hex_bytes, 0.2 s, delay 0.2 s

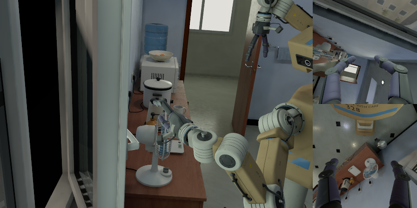R 447 291 1377, 0 100 0, -72 0 -70, 126, tips 0 -74 146, 0 74 147. L 37 401 967, -51 -4 86, -31 -92 -22, 45, tips 0 31 146, 0 -30 146. Camera 1895, 2 36 93, 100 -7 0

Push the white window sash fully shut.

8008008008008008000008008008008008008009559246DA7058DF712A39800800800800800800
